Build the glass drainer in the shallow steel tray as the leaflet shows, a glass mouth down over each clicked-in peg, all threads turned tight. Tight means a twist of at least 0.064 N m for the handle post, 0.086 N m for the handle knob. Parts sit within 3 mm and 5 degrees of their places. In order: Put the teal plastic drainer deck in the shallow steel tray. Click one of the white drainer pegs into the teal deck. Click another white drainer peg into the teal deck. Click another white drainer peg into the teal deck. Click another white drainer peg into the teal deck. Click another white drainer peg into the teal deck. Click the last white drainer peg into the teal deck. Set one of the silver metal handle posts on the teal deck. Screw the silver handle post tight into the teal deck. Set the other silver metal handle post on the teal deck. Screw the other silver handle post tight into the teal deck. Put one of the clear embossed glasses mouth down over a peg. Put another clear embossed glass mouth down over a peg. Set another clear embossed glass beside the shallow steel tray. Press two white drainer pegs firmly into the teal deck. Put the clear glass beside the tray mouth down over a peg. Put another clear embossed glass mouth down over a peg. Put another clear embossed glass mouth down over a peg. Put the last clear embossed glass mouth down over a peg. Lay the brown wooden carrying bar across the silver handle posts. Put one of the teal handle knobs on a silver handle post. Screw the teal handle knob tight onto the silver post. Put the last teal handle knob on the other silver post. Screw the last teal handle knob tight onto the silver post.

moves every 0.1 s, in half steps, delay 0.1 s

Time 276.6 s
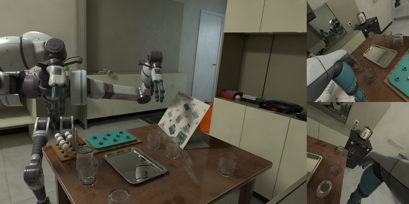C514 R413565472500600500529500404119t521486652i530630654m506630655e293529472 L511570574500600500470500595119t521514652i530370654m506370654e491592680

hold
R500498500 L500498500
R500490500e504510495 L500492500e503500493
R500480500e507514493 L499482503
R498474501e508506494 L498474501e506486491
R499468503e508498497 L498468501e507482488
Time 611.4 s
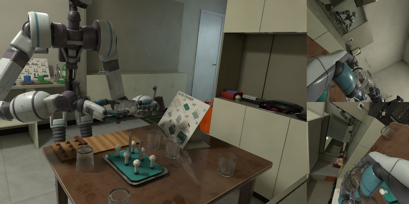C514 R471571503585500553549538422070t522511653i534601655m509602654e301586513 L485569513416492446446499584092t521498653i533386655m509386654e450607653

Lt500496500i500503500m500504500
Lt500492500i500507500m500508500
Lt500490500i500510500m500510500
Lt500489500i500511500m500511500
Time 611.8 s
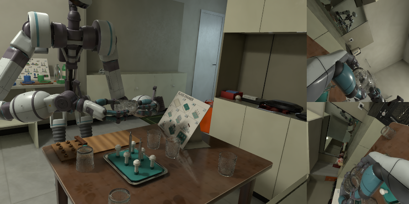C514 R471571503585500553549538422070t522511653i534601655m509602654e301586513 L485569513416492446446499584078t521491653i533392655m509393654e450607653

Lt500489500i500511500m500511500
Lt500490500i500510500m500499500
Lt500499500i500499500m500501500
Lt501491499i500503499m500505499
Lt501483498i499508499m500511498
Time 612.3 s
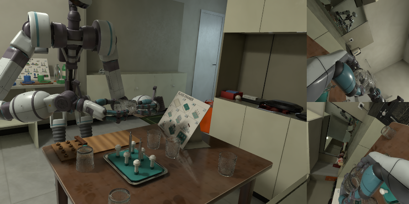C514 R471571503585500553549538422070t522511653i534601655m509602654e301585513 L485569513416492446446499584064t522483653i534399655m509398654e450607653

Lt501481498i499510499m500511498
Lt501478497i499514499m500515498
hold
Lt501477497
Lt501477496m500514497
Rt503523498i498489499m500490499
Rt501510500i499495500m500495500
Rt500499500i501500500m500499500
Ri501500500m500501500
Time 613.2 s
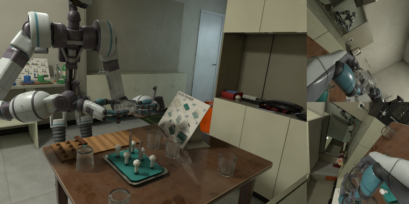C514 R471571503584500554549538422071t522510653i534601655m509602655e301585513 L485569513416492446446499584062t522483653i534401655m509400655e450607653

R500500500i500501500
Rt501500500i500501500m500501500
Rt501499500i500503500m500502500
Rt500495500i500507500m500507500
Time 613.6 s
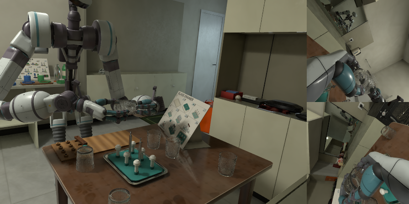C514 R471571503585500553549538422074t522508653i534602655m509604655e301586513 L485569513416492446446499584062t521483653i534401655m509400654e449607653

Rt500492500i500510500m500511500
Rt500491500i499511500m500511500
Rt500491500i499510500m500510500 L500498500498500501500t503476497
Rt500495500
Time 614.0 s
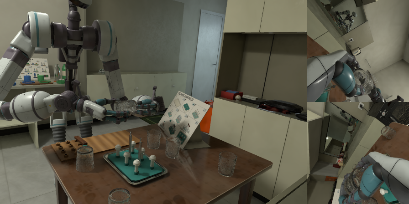C514 R471571503585500553549538422094t522500653i534614655m509615655e301586513 L485569513416492446446499584062t520483653i534402655m509400654e449607653

Rm500503500 L500500500
hold
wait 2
R497500499 Lt504475497
hold
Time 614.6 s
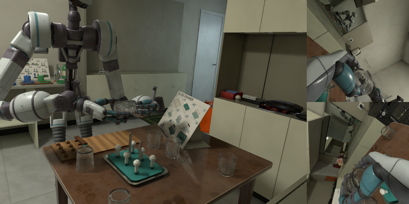C514 R471571503585500553549538422102t522496653i533619655m509619655e301586513 L485569513416492446446500584062t521483653i534402655m509400654e449607653

hold
hold
R497500499
R483500489 L515500507
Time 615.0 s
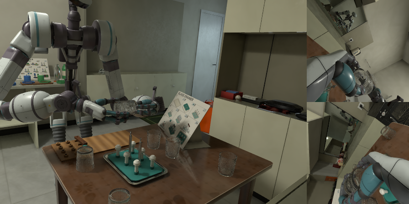C514 R471571503585500553549538422102t522496653i533619655m509619655e301585513 L485569513416492446446500584062t522483654i534402655m509400654e449607653

R464500477 L534500518
R452502455t500504500i500497500m500496500 L540498516506500492500
R449508435i500496500m500495500 L530498502512500481500
R464512428491496510500t500504500 L520492491521500469500
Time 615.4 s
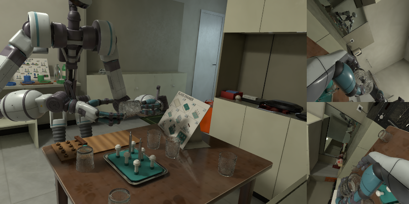C514 R462572494585500553549538421096t522499653i533616655m509616655e291576507 L492569515416500446446500584062t522483654i534402655m509400654e457605655

R487512433478494523500t500503500i500499500e490424425 L511490488526500461500
R509512429469492532500t499500500i500501500e521430422 L508486487529502456500
R524520419466490535500t500501500i501500500m500499500 L507488485530502453500
R531522408465490538500t500509501i500496501m500495500 L507488483530502453500
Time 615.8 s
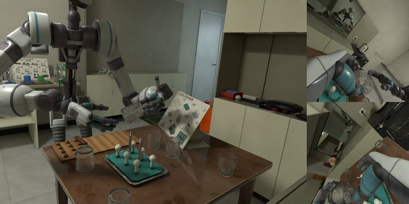C514 R462576478579527555547532417094t521501653i533616655m509614655e293561491 L494569512422537450446500584062t522483654i534402655m509400654e477597658

R532524406465490538500t500517501i500492501m500492500 L505488479530500453500e586456480
R532522406465490538500t500499500i500500499m500501500 L504486475530500453500e582458467
R532522406464492536500 L502488476530500453500e578456457
R533524408462492537500t500490499i500504499 L503492478530502453500
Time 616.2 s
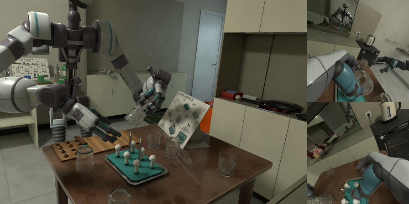C514 R468583457563560549546523414086t521506654i534613655m509612655e308552479 L495569508441571462446500584062t522483654i534402655m509400654e495587651

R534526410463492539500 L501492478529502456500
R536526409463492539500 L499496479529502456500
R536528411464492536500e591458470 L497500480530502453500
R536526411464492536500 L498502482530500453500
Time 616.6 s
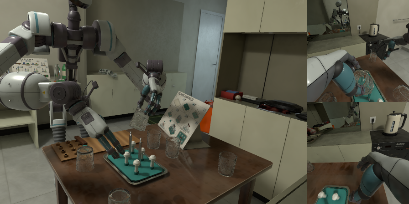C514 R474590437540585534547513413091t521502653i533614654m509614655e327543471 L497570504469593481447500585062t523483654i534402655m509401654e508578638

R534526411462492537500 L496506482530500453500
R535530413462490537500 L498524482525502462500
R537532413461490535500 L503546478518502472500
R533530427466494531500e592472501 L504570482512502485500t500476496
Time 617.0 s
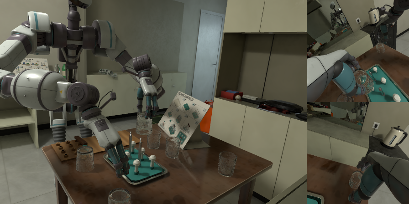C514 R480597416513598513552504415092t521502653i533614654m509614655e349536468 L498576501497600498447500585057t523480654i534404655m509402654e512573626

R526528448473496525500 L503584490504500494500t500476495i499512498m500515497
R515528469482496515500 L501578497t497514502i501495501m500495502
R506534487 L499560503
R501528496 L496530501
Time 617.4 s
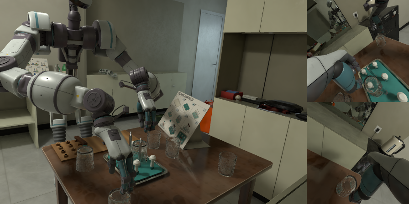C514 R483603407500600500554500416092t521502653i533614654m509614655e361534469 L498591499500600500447500585043t522472653i534408654m509408654e509577629

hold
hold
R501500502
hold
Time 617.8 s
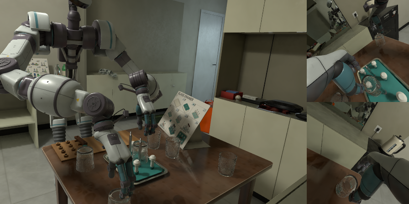C514 R482605407500600500554500416092t521502653i533614654m509614655e361535470 L498593499500600500447500585052t521478653i534406655m509406654e508578629

R500498500 L500502500t500502500i500498500m500498500
L497506499500496500500t500505500i500494500m500494500
L496512499500494500500t500509500i500491500m500491500
L494516500500494500500t501511500i500490500m500490500
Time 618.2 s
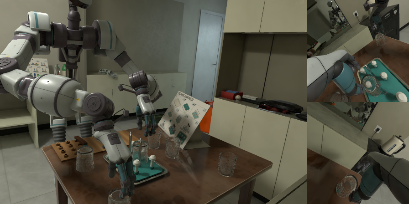C514 R482605407500600500554500416092t521502653i533614654m509614655e361535470 L498594499500600500445500583062t521483653i534401655m509400654e507579629

L496516499500494500500t501511500i500490500m500490500
L496514499500494500500
L496514499500494500500
L496514499499494498500
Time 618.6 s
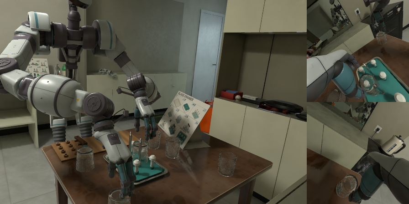C514 R483605407500600500554500416092t521502653i533614654m509614655e361535470 L497597499499600500441500581082t522493654i534391655m509391654e505580629

L496514499500494500500
L496514499500492500500
L496514499500492500500
L494514500502494499500
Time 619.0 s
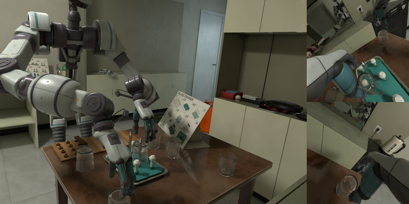C514 R483605407500600500554500416092t521502653i533614654m509614655e361535470 L496600499499600499437500578082t522494653i534391655m509391654e503582629

L496510501502496499500
L498506501
hold
hold
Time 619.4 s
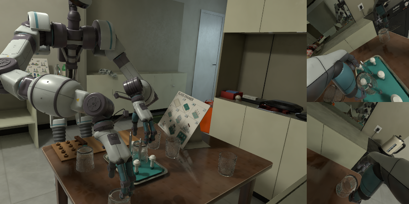C514 R483605407500600500554500416092t521502653i533614654m509614655e361535470 L495602499500600500436500576082t522494653i534391655m509391654e502583628

hold
L500514500
L499530498497500499500
L499538498
L500534500
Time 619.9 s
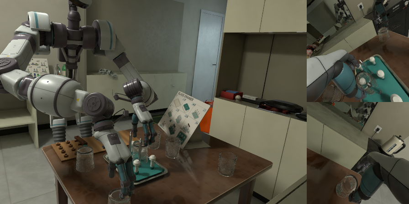C514 R482605407500600500554500416092t521502653i533614654m509614655e361535470 L495606499500600499436501577082t522494653i534391655m509391654e500585630

L499530503
L498526501
L500514500
hold
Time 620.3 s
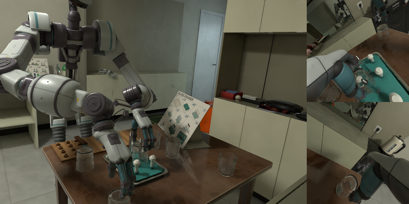C514 R482605407500600500554500416092t521502653i533614654m509614655e361535470 L495612499500600499436501577082t522494653i534391655m509391654e499586632

L500500500
Lt500499500i500501500m500502500
Lt500495500i500505500m500505500
Lt500492500i500508500m500509500
Lt500489500i500510500m500510500
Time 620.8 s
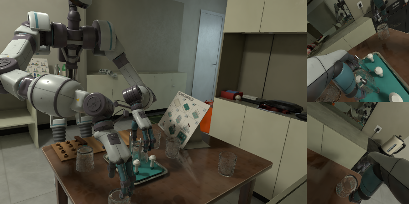C514 R482605407500600500554500416092t521502653i533614654m509614655e361535470 L495612499500600499436501577077t522491654i534394655m509394654e499586632

Lt500490500i500510500m500510500
Lt499500500i500499500m500499500
Lt500492499i499502499m500502499
Lt501482498i499506499m500506498
Lt501478497i499509499m500509498
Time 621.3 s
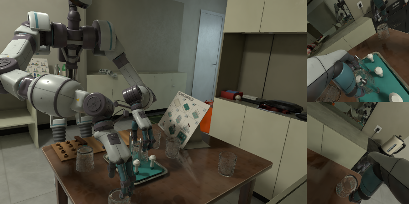C514 R482605407500600500554500416092t521502653i533614654m509614655e361535470 L495612499500600499436501577065t521485653i534399654m509399654e499586632

Lt501476497i499514499m500513498
Lm500514498
Li499514499
Lt502476497
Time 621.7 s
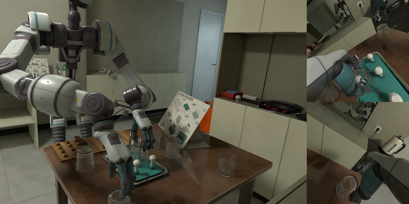C514 R483605407500600500554500416092t521502653i533614654m509614655e361535470 L495612499500600499436501576063t521484653i534401655m509401654e499586632

hold
L503496501
L504490501
L507488502
L510492503
R500500500 L512494504e511490502
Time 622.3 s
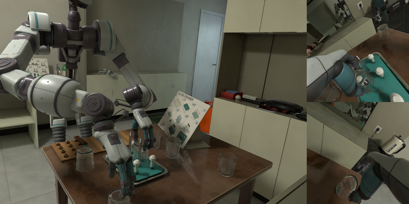C514 R483605407500600500554500416092t521502653i533614654m509614655e361535470 L496611499500600499436501577063t521484653i534401655m509401654e500585632

L510496503
L505498502
hold
L500498500
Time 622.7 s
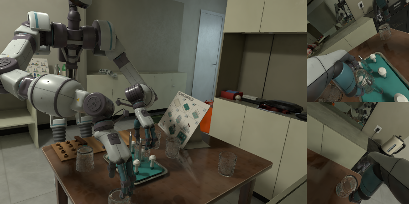C514 R483605407500600500554500416092t521502653i533614654m509614655e361535470 L498611500500600499436501577063t521484653i534401655m509401654e501584633

hold
hold
L496502501
L494504502
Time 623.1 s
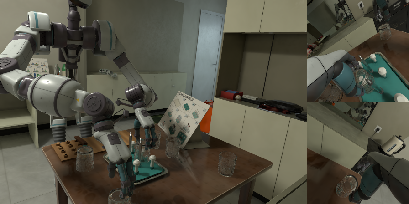C514 R483605407500600500554500416092t521502653i533614654m509614655e361535470 L498610500500600499436501576063t521484653i534401655m509401654e501584633

L496506501
L498506501
L501508502
L501508502t503475496
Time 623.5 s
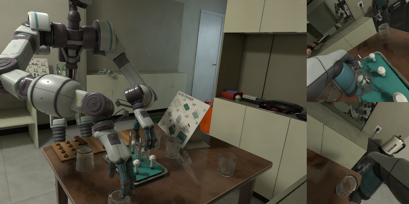C514 R483605407500600500554500416092t521502653i533614654m509614655e361535470 L497612500500600499436501577063t521484653i534401655m509401654e500585633

L500508500
L500498500
hold
hold
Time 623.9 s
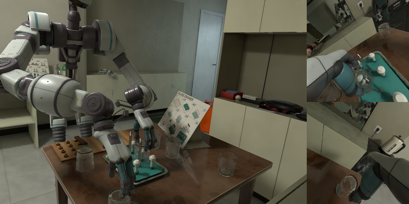C514 R482605407500600500554500416092t521502653i533614654m509614655e361535470 L497612500500600499436501577063t522485653i534401655m509401654e500585633

hold
hold
hold
R500490500 L498500501t501487499i499506500m500506499
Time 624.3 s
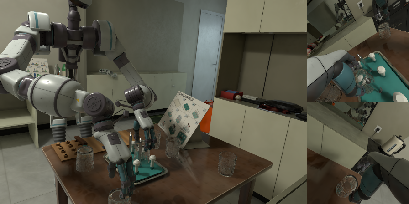C514 R483605407500600500554500416092t521502653i533614654m509614655e361535470 L497612500500600499436501577063t522485653i534401655m509401654e500585633

R499486503 Lt500501500i500501500m500501500
R498496501500502500500 L500498500i500499500m500499500
R500514500
R502514499 L500498500t500499500i500499500m500499500
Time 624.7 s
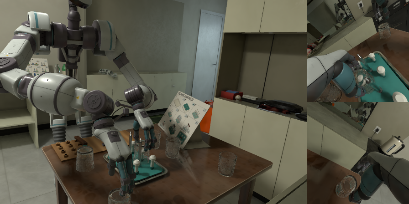C514 R482604407500600500553500415092t521502653i533614654m509614655e361535470 L497612500500600499436501577067t522487653i534400655m509400655e500585633

Lt500501500i500499500m500499500
R500500500 L500496500t500504500i500495500m500495500
L500494500t500508500i499492500m500491500
L503476501t499506500
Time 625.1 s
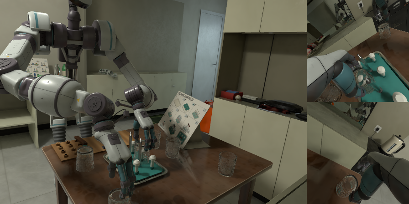C514 R483605407500600500553500415092t521502653i533614654m509614655e361535470 L497611500500600499436501577072t522489653i535397655m509397655e500585633

L508460504t499503500
L524458513
L541468526
L558482537t500499500
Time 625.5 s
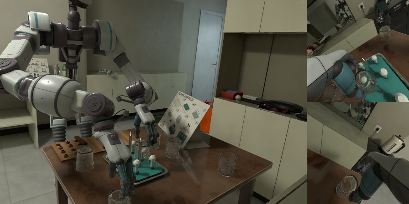C514 R482605407500600500553500415092t521502653i533614654m509614655e361535470 L500604502500600499436501577083t522494653i534391655m509391655e504581635

L563492541
L555498536e526474544
L538500525e520478531
L519500512
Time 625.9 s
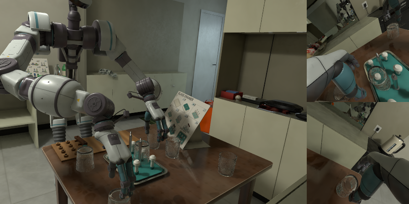C514 R483605407500600500553500415092t521502653i533614654m509614655e361536470 L513603510500600499436501577082t522493653i534391655m509391655e509576644

hold
L500500500
hold
R501502502
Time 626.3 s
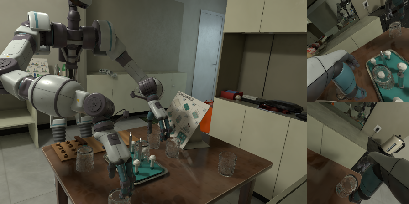C514 R482605407500600500553500415092t521502653i533614654m509614655e361535470 L514603511500600499436501577082t522493653i534391655m509391655e509576644

R505518507
R508536512501500502500
R508546512
R505544507
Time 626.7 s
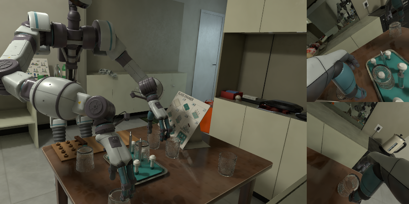C514 R484610409500600500553500415092t521502653i533614654m509614655e363538472 L514603511500600499436501576082t522493653i534391655m509391655e509576644

R501540502
R500532500
R500520500
R500508500e499496498
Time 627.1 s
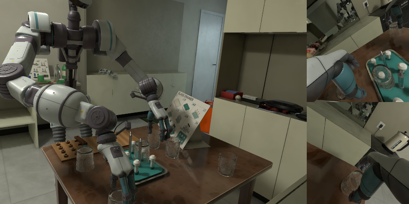C514 R484618409499600500553501415092t521502653i533614654m509614655e365542474 L514603511500600499436501576082t522493653i534391655m509391655e509576644

hold
Rt500501500i500498500m500498500
Rt500504500i500494500m500495500
Rt500508500i500491500m500492500
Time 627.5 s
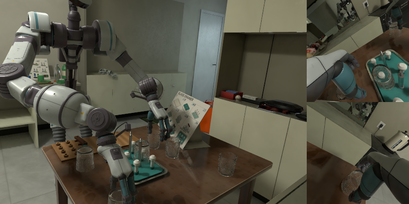C514 R484618409500600500553500415090t521502653i533613654m509613655e365541473 L514603511500600499436501576082t522493653i534391655m509391655e509576644

Rt500510500i500490500m500490500
Rt500511500i500489500m500489500
Rt500510500i500489500m500489500
Rt500509500i500495500m500499500
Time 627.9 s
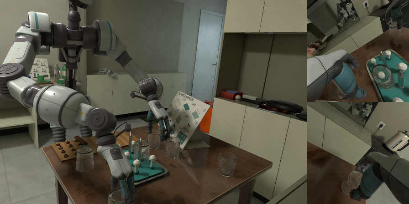C514 R484618409500600500553500415067t522513653i533600655m509602655e365541473 L514603511500600499436501576082t522493653i534391655m509391655e509576644

Rt500502500i500499500m500499499
Rt500512499i499496500m500495499
Rt501520498i499491499m500489498
R500500500t501523497i499489499m500488498
Rt502524496i499487498m500486497
Ri499487498
hold
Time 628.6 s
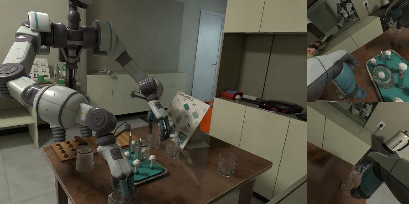C514 R484618409500600500553500415063t522515653i534598654m509600654e364541473 L514603511500600499436501576082t522493653i534391655m509391655e509576644

Rt501524497
R500496500 L503500501
R499478503 L517496507500502500500
R498456507 L537492514500504500500
R499446522 L557486522500506500500
R499450540500498500500 L568484529500510500500
